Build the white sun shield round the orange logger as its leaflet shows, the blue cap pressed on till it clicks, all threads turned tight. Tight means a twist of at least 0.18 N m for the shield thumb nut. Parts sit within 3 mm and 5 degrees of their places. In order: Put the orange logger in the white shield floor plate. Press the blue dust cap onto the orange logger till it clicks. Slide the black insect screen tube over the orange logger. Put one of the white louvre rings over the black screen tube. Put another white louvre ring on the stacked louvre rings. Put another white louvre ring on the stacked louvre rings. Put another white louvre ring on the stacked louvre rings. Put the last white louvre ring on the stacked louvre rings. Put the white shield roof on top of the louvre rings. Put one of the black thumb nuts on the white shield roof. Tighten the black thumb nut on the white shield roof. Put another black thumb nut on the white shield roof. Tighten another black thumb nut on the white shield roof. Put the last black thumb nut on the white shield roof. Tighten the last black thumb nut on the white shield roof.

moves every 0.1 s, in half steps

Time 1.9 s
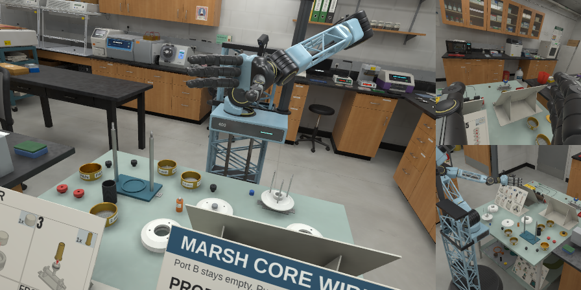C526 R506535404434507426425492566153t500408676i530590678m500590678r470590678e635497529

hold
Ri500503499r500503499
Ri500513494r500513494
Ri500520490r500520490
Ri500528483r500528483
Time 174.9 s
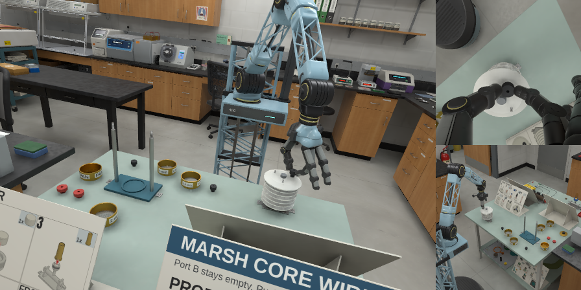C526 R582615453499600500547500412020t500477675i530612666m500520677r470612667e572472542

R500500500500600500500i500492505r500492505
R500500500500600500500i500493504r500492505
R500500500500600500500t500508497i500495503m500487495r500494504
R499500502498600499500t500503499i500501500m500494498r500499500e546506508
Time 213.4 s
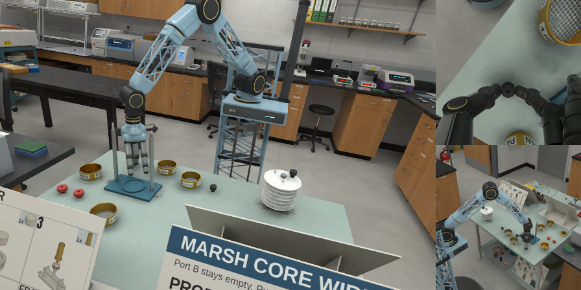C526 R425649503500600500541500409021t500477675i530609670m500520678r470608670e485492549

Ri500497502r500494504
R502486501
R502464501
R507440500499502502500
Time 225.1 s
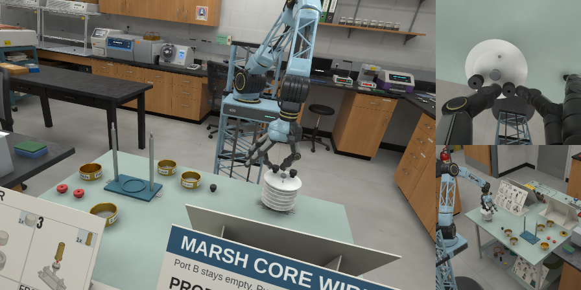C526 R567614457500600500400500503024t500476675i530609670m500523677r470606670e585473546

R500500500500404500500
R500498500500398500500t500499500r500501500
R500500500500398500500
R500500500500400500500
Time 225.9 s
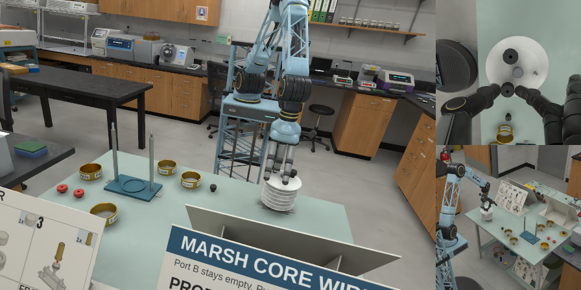C526 R567614457500600500483500401025t500474676i530615665m500522678r470617664e569470545

R500500500500420500500t500506498i500511491m500493498r500509493
R500500500500486500500t500510497i500500499m500487495r500495504
R498500499500556500500t500511496i500494505m500485494
R498500499500596500500t500512496i500493506r500492506
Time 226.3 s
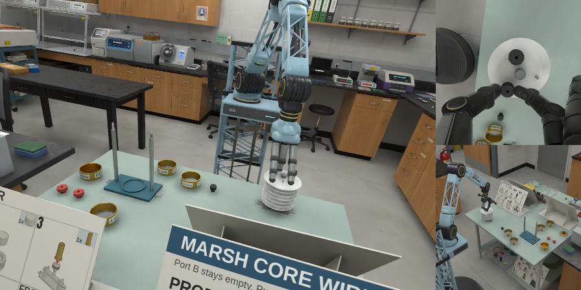C526 R567614457500600500481500402020t500476675i530614666m500519677r470617664e568470545

R498498499500602500500i500495504m500486495r500492506
R499498502500602500500i500496503r500492505
R499498502500600500500i500496503r500492505
R499500502500600500500r500492505
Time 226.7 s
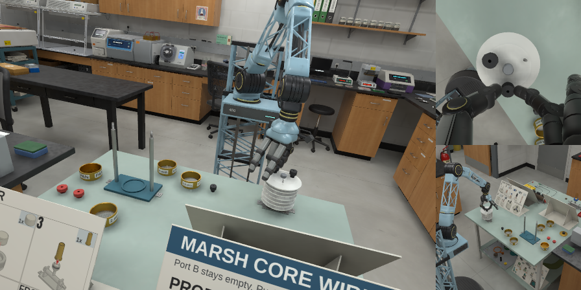C526 R567614457500600500421500439020t500477675i530609669m500520677r470607670e575471545

R500500500500600500500t500510497r500492505
R500500500500600500500t500506498i500499500m500491497r500497502
R500500500500600500500t500501500i500501499m500498500r500503498e549512503
R502500501500590500500t500499500m500501500r500505496
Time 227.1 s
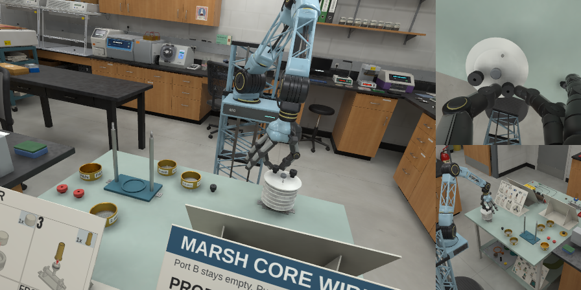C526 R567614457500600500400500505021t500476675i530608670m500521677r470604672e584473546

R502500501499556502500i500501499
Rt500499500
R499500502500502500500t500498500i500499501m500499499
Ri500501500r500501500
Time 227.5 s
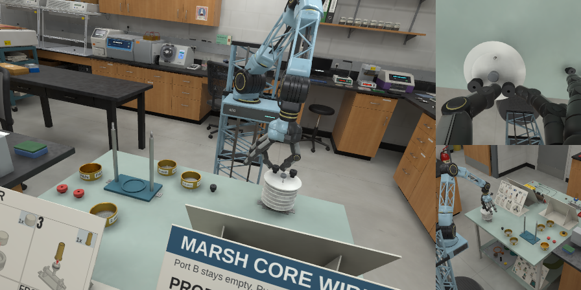C526 R567614457500600500402500522024t500475675i530609670m500522677r470607670e588474546

Ri500501500
R500500500500474500500
R500500500500436500500
R500498500500410500500
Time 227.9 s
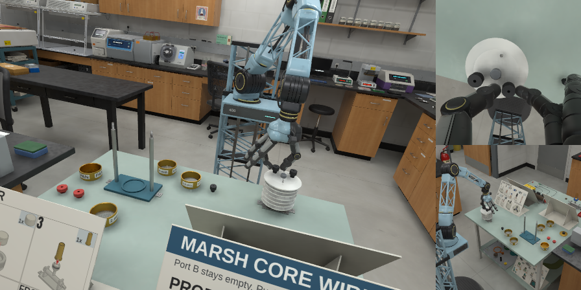C526 R567615457500600500400500493025t500474675i530608670m500523677r470607670e585473546

R500498500500400500500t500501500m500498500
R500498500500400500500
R500500500500400500500
R500500500500400500500
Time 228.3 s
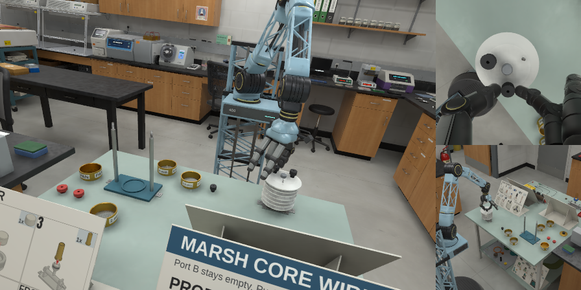C526 R567614457500600500429500430024t500475675i530608670m500522677r470607670e576471546

R500500500500400500500
R500498500500400500500i500511491r500517487
R500498500500400500500t500504499i500515488m500494498r500515490
R500500500500402500500t500509497i500510493m500488496r500504497
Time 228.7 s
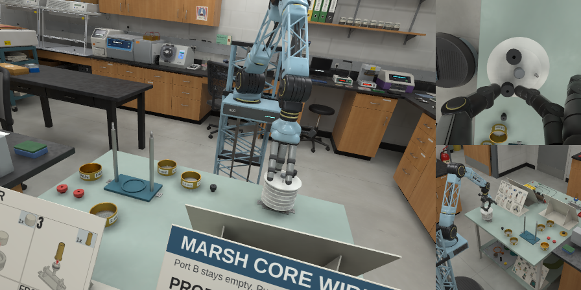C526 R567614457499600500492500400022t500475675i530616665m500520677r470620661e568470545

R498500499500450500500t500511496i500502499m500485494r500492506
R498500499501526498500i500495504m500486495r500492506e514502499
R498500499501582498500t500511496i500492506r500492505
R498500499500602500500t500511497i500493505r500492505
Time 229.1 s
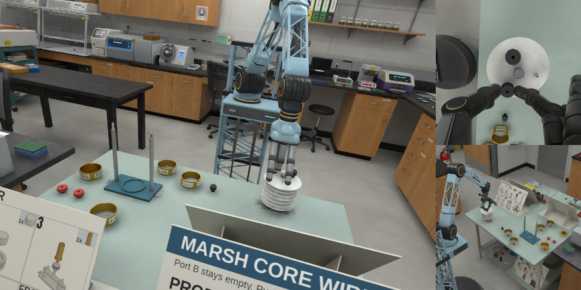C526 R567614457500600500472500404020t500476675i530612668m500519676r470610668e569470545

R497500501500604500500r500492505
R499500502500602500500i500497502r500492505
R499500502500600500500i500497502m500486495r500492505
R499500502500600500500i500497502r500492504
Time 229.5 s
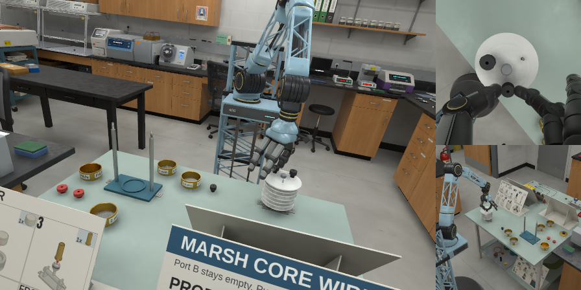C526 R567614457500600500416500446020t500477675i530608670m500520677r470601674e576471546

R499500502500600500500t500508497m500487496r500495502
R499500502500600500500t500503499i500501500m500494498r500501499
R502500501500598500500t500499500i500502499m500499500r500505497
R502500501500550500500m500500499r500505498
